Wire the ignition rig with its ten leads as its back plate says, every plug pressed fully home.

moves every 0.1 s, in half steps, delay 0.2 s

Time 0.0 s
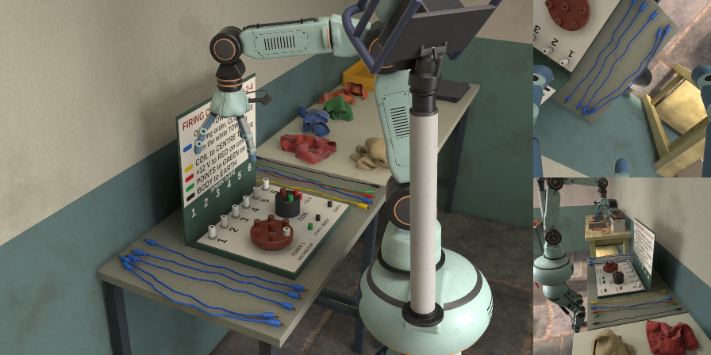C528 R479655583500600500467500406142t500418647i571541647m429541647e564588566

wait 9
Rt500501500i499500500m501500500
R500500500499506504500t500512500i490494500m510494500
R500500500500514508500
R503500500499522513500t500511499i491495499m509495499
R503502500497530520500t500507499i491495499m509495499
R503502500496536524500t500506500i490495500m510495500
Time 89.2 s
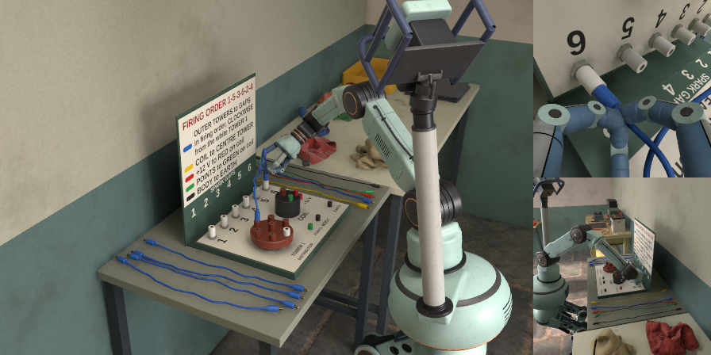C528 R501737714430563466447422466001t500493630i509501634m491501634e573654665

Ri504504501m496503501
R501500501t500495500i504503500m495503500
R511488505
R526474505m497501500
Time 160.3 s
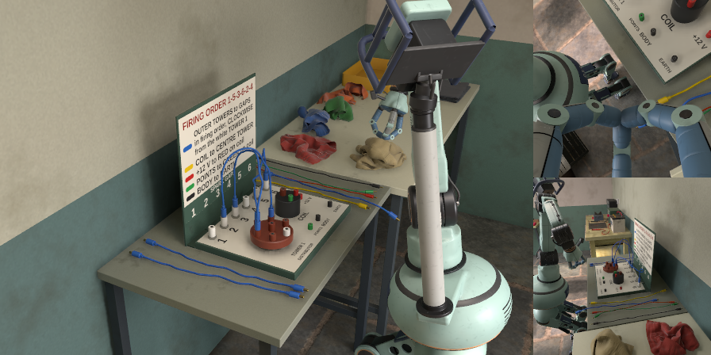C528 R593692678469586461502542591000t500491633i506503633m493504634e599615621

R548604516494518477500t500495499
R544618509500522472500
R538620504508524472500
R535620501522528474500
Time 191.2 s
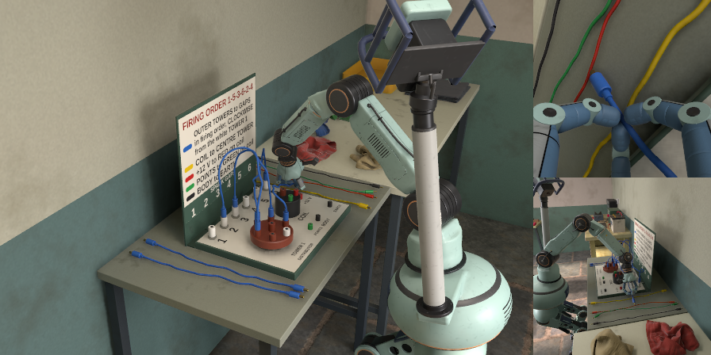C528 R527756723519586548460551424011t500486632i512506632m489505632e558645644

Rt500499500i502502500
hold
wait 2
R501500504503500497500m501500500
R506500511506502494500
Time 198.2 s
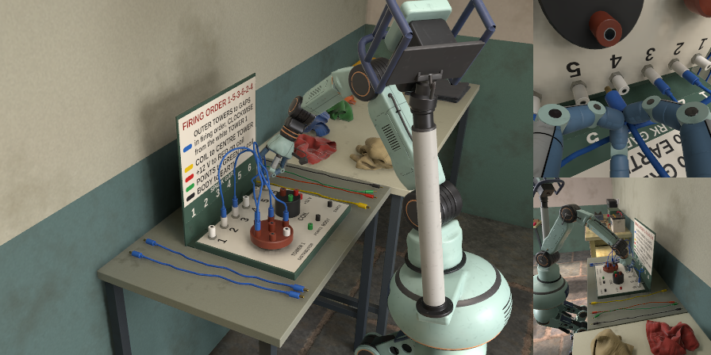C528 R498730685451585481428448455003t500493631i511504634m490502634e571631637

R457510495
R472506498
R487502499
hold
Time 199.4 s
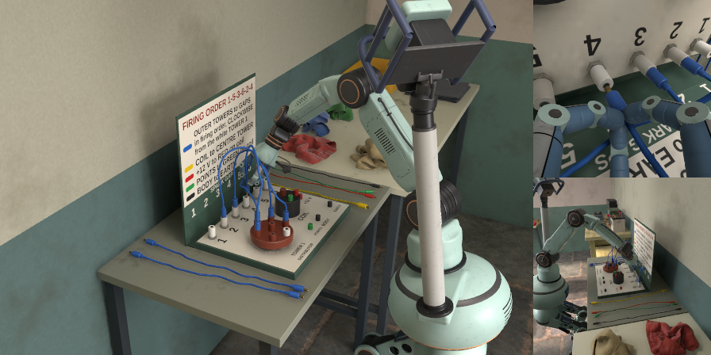C528 R486735683447581477430442457003t500493631i511504634m490502634e565637641

R494506500
R494506500
R494506500
R497506500
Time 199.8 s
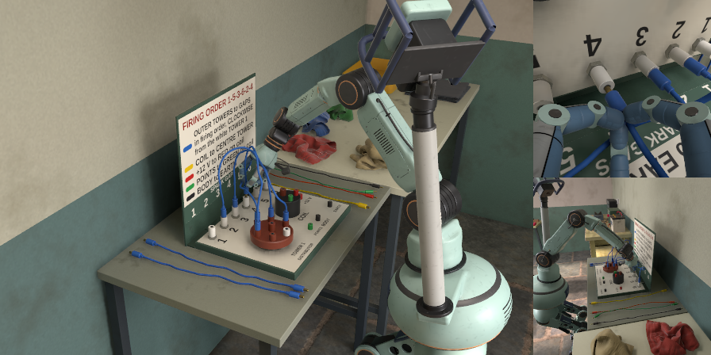C528 R485736683447581477430442457003t500493631i511504634m490502634e564638642

R503506500
R503506500
R501504499
hold
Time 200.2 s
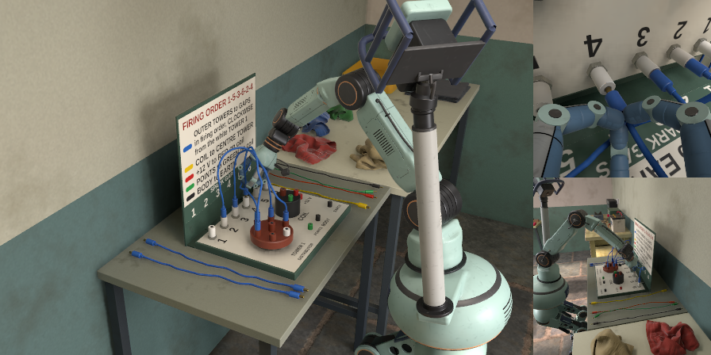C528 R484737683447581477430442457003t500493630i511504634m490502634e564638642

R500504500
hold
hold
R500508500
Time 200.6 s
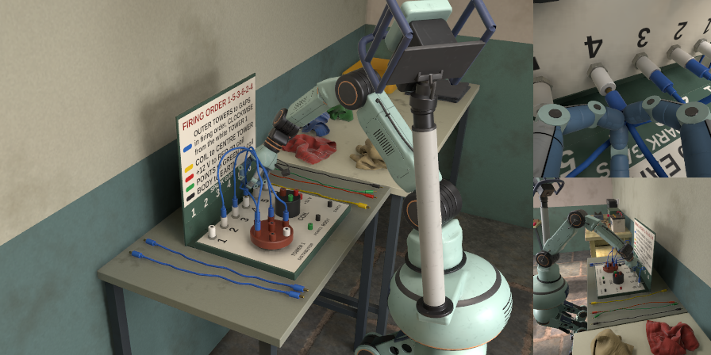C528 R485737683447581477431442457003t500494630i511504634m490502634e564638642

R500514500
R500518500
R499518499
R499520499
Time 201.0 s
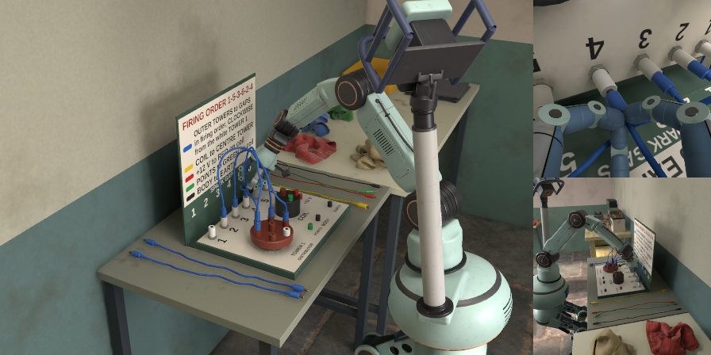C528 R485739683447581477431442457003t500494630i511504634m490502634e564639642

R497522500
R497526500
R499524499
R499526499
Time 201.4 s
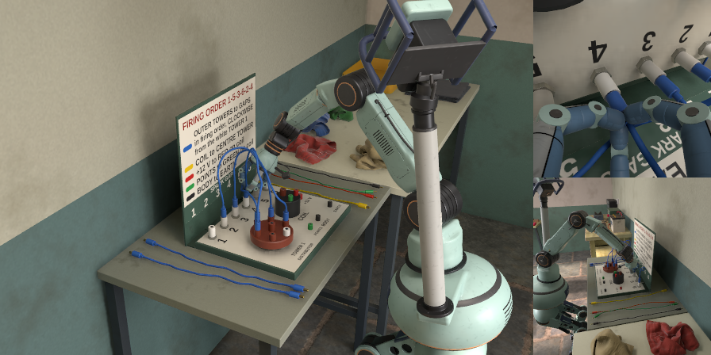C528 R485740683446581477431442457003t500494630i511505633m490503634e563639643

hold
R499524499t500505497i484491489m518492487
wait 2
R499514499
R499500499
R499494499
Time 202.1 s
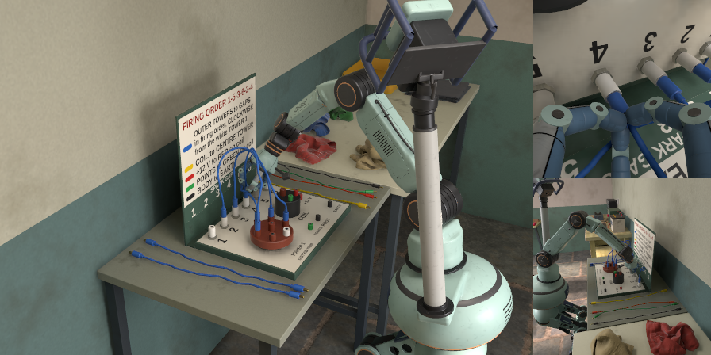C528 R485741683446581477431442457003t500496629i511506633m489504633e563640643

R499494499
hold
hold
Rt500507495i484493487m518493486
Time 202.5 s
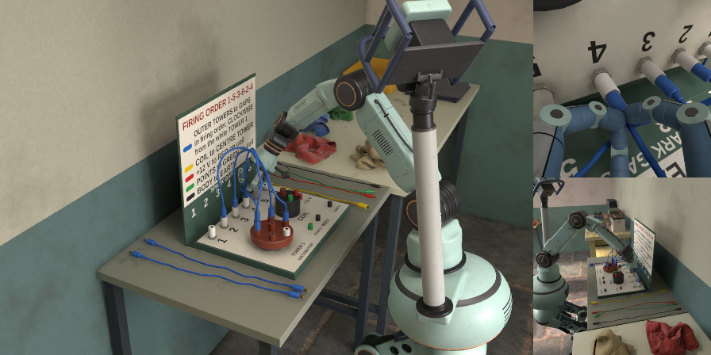C528 R485740683447582477430443457002t500494631i511504634m490502634e563639643

Rt500505496i486494489m516494488
R500498500t500498499i494498494m507499493
Rt500491501i502503497m498505497
Rt500489502i505505499m495506498
Ri505506499m494507499
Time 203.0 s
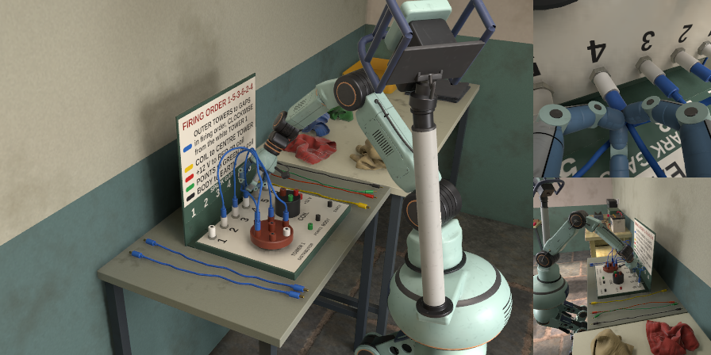C528 R485740683447582477430442457003t500494631i511504634m490502634e563639642

Ri504504501m494506501
Ri501501500m496505501
Rm497504501
hold
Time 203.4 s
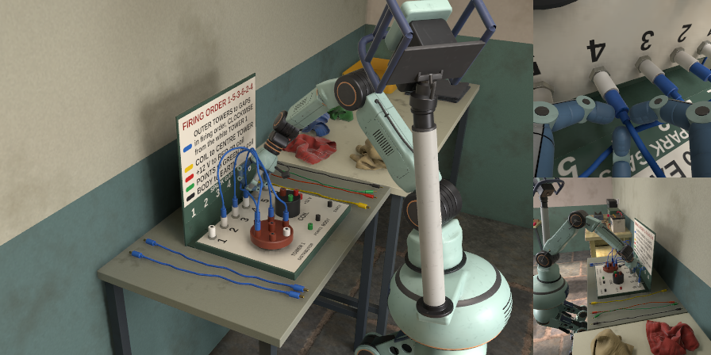C528 R485740683447581477430442457018t500483632i515509632m485508631e564639642

hold
R501500501t500498500i502501500m497501501
R513492507t500491500i508505501m490505501
R530480512t500491500m489505500
R551464522m489505500
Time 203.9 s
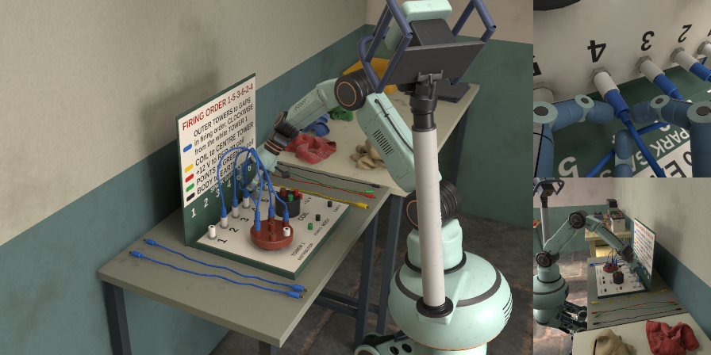C528 R485739683447581477430442457023t500481633i516509632m483512632e564639642

R570452531497502497500
R584444540494506492500m497500501
R594442541488512483500m503498500
R601458531481522471500m505497500
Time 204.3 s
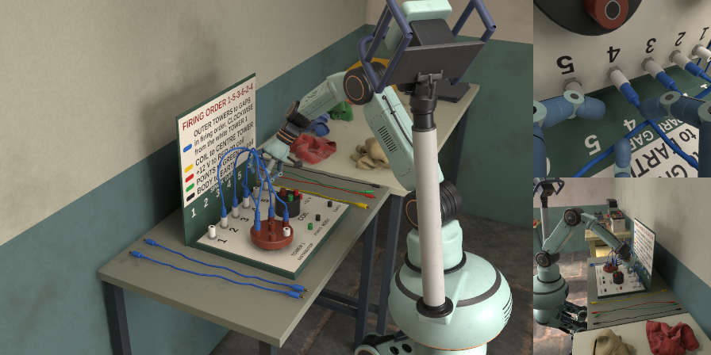C528 R497731689447582477429443459042t500473632i523514633m472517632e570635642

R605478521475530459500i500500499
R603494514475534454500
R603502511478536451500
R601508508481536451500
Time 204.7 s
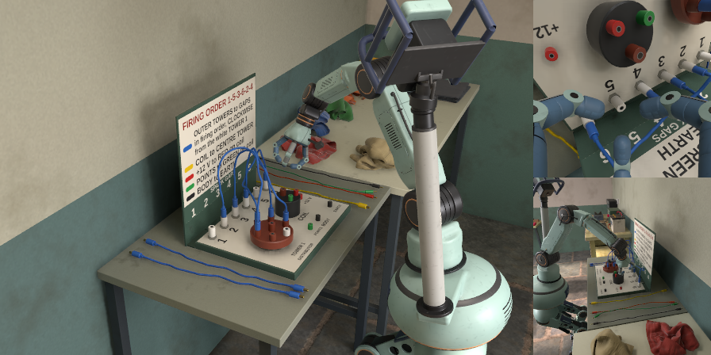C528 R520724695462588473412456480039t500473633i523514633m476514632e577630641

R601512506484534451500
R599516504486534448500
R598520503489534445500
R592524500494534446500
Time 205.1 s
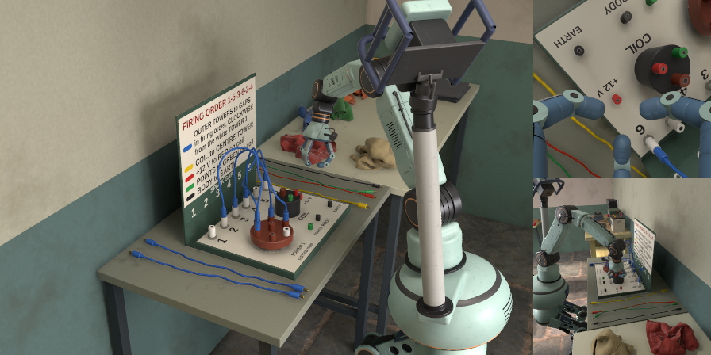C528 R542725696487594467401489509038t500473633i523514632m476514632e580630643

R592532497495532445500
R586540497498530445500
R579548499501530445500
R574556499503528445500
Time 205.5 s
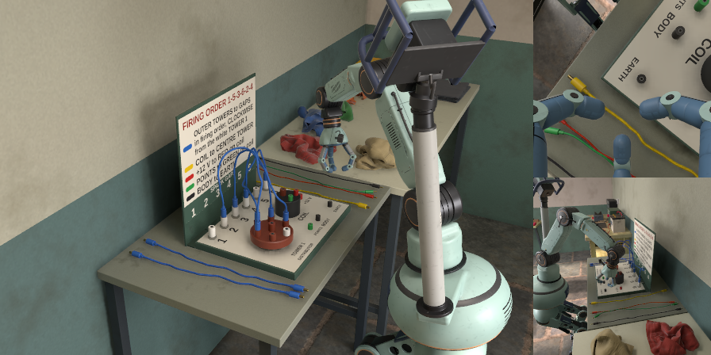C528 R563731696515592462410528533038t500473633i523514632m476514632e580632646

R566562500505524446500
R554570502505518457500
R538572501505510474500
R520560500503504489500
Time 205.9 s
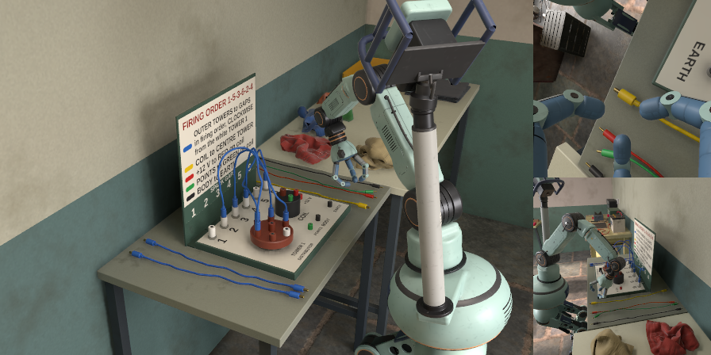C528 R577741695538583459432555548038t500473633i523514632m476514632e577639654

R507544498
R500524500501500499500
hold
hold
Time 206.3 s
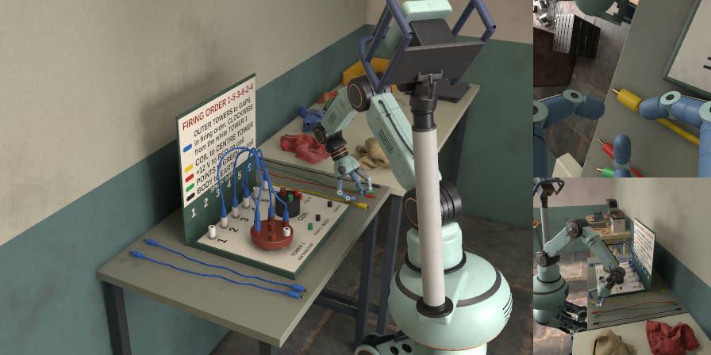C528 R583755696546579458441562552038t500473633i523514632m476514632e575647660

hold
R503514500
R504528499
R504532499
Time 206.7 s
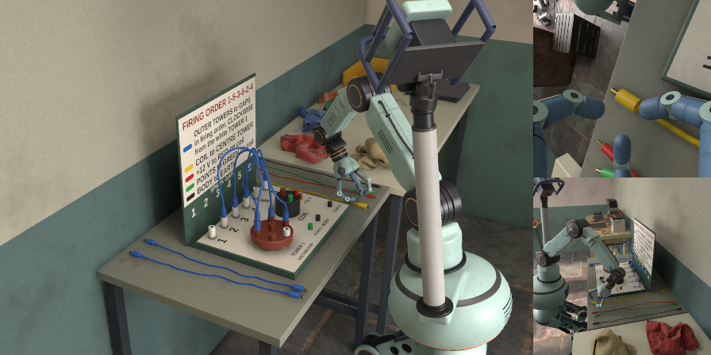C528 R583755696546579459442562553038t500473633i523514632m476514632e575647660

R501528499
R500518500
hold
Ri502501501
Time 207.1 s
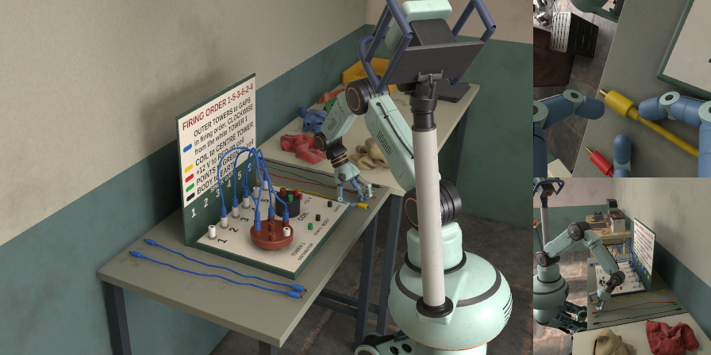C528 R583761696545579459441561553037t500473633i522513632m476514632e574650662

hold
Rt500504500i497498501m504499501
Rt500505500
R501502496i496498500m504498500
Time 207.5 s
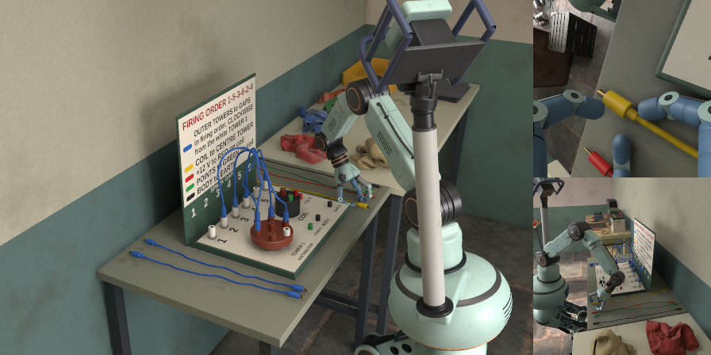C528 R583761696545579459441561553037t500473633i522513632m476513632e574651663

R501502496t500504500i495498500m505498500
R500504497i495498500
Rt500503500i496498500m504498500
R501504499t500503500i496498500m504498500
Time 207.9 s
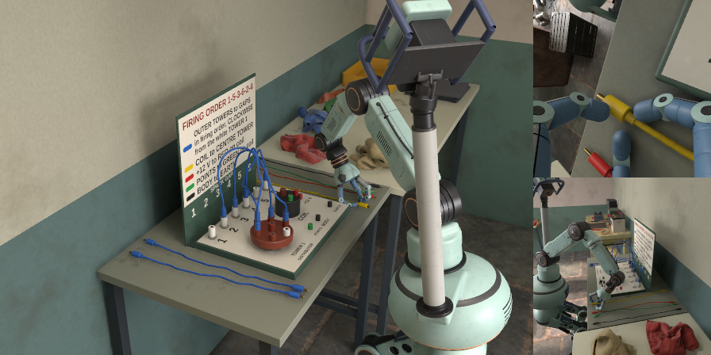C528 R583761696545579459441561553026t500479633i517510633m481510632e574651662

Rt500504500i496498500m505498500
R501506499t500504500i496498500
Rt500499500i495498500m504499500
R500506500i500501500m504498500
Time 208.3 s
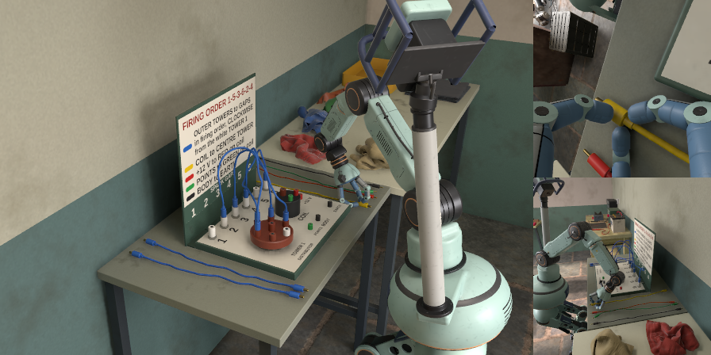C528 R583762695546579459441561553017t500482633i513507633m485508632e574651662

Rt500502499i497499498m503499498
Rt500504498i495499497m504499497
hold
hold
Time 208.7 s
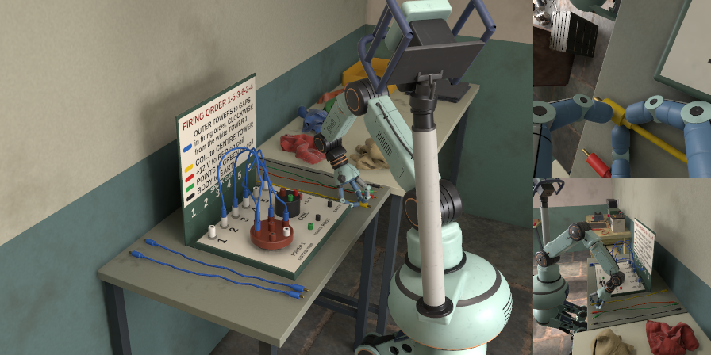C528 R583762696546579459442561553015t500481632i512505632m487506633e574651663

R501486499i495499497m505499497
R503464500
R508440500t500502500i496498498m505498498
R517424500t500502500i495498497m505498498
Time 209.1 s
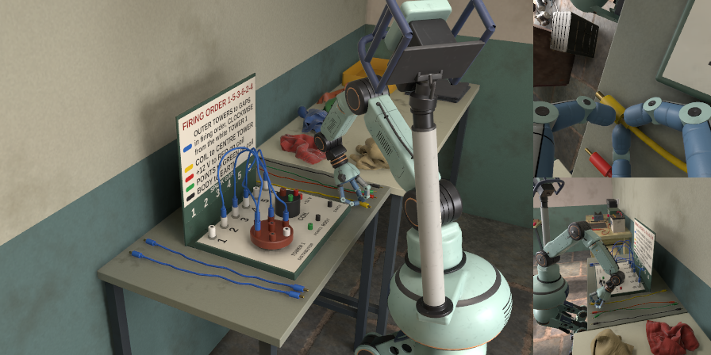C528 R583760695546579459442562553011t500485631i510505631m488506631e574650662

R531412500t500502499i494498496m506498497
R542404499t500502499i493497495m506497496
R554396499500500497500t500502499i492497495m507497496
R559394499503500491500t500503499i491497494m508497495
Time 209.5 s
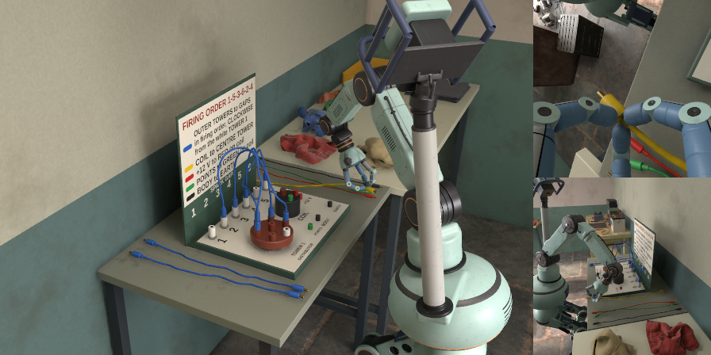C528 R588743695546579459441561553009t500486630i510505632m489506632e578641656

R562392499508500483500m508497494
R564390498515498476500i490497493m509496493
R561390495521498470500t500503499i489496492m510496493
R555388492524500470500i488496491m511496492
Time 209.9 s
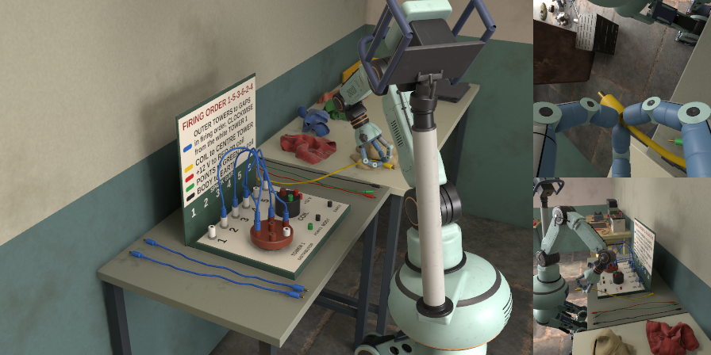C528 R600723695550578462445563555008t500487630i510504632m489505632e585630646

R537386485525500474500t500503499m512495491
R508388474528498480500t500505498i486495490m513495491
R460408458529498484500i486495490m514495491
R417438448530500490500t500504499i485495490m515495491
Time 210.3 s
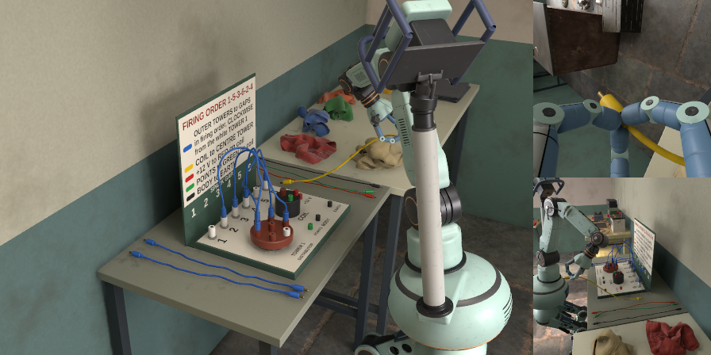C528 R612695693566571477458561567005t500491628i510502631m489504631e590620631

R394464445530502495500t500504498i484494488m516494489
R386482442530502501500t500505498i483494487m517494488
R385498441530500507500t500506497i482494486
R383508442531500514500m517494487
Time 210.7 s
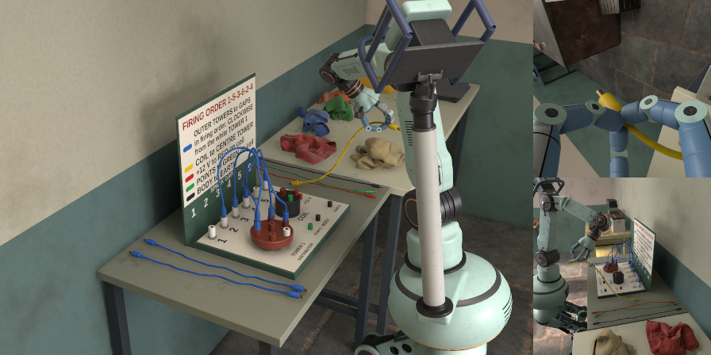C528 R594682682571570494461546580003t500492628i510502632m489503632e591615615

R385516444533502518500i481493486
R386524442533500524500
R386528442533500529500
R386530440533500535500
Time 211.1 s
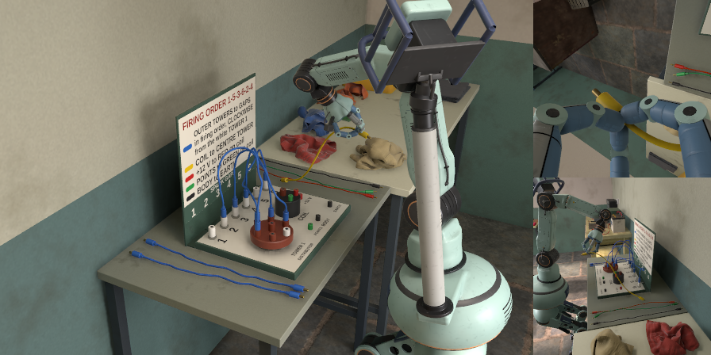C528 R569684671564576512458521588003t500493628i510502633m490503633e592613608

R392532437533498541500t500506497m518493486
R396534432532496545500
R403532422533496549500
R410530415532496553500
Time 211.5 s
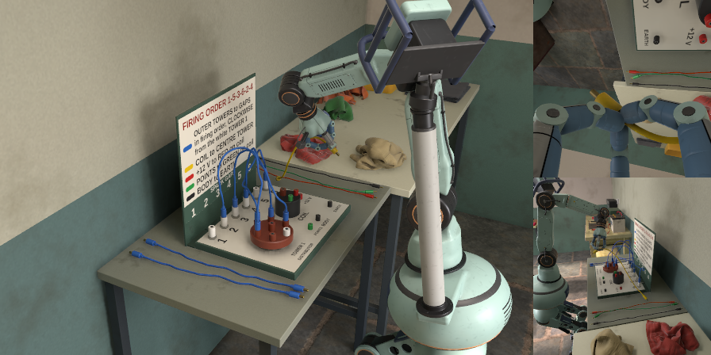C528 R545690658543583535456486589002t500494628i510502633m490503633e594613605

R418528412531494558500
R427528412531492558500
R434530416528492555500
R438536423523492551500
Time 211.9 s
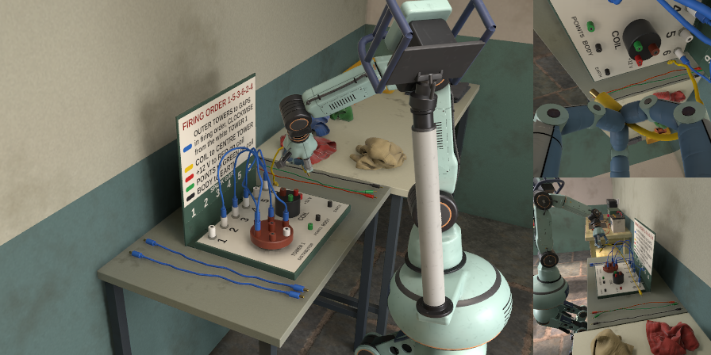C528 R526696641509582557465449579002t500494628i510502634m490503633e600612603

R440552436519492544500
R444564457513492532500i480493484
R457572484506494520500
R475572506503498508500
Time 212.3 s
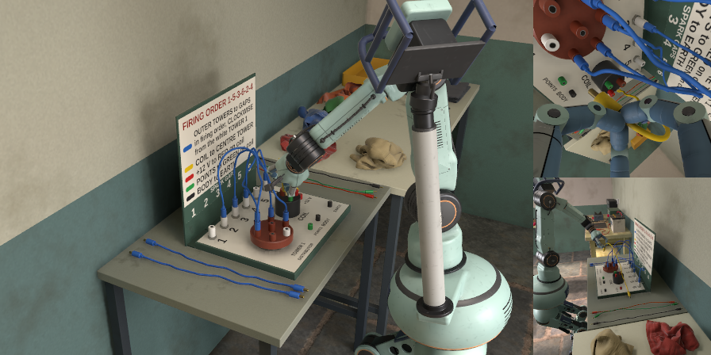C528 R512704627480568570483427566002t500494628i510502634m490503633e595612603

R486572520
R489564526
R492552523
R495540517
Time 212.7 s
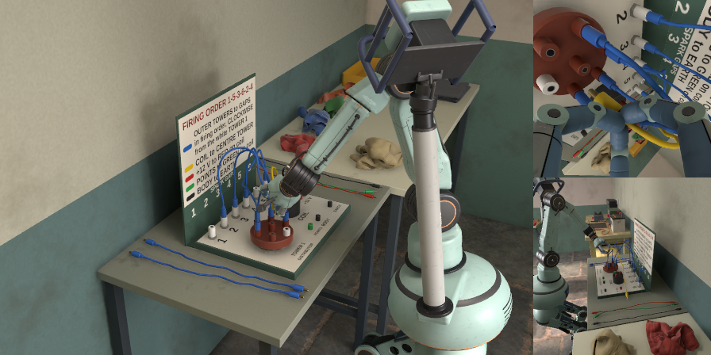C528 R506718628475565572487424564002t500494628i510501634m490503633e582616600

R499522510
R500508503
hold
hold
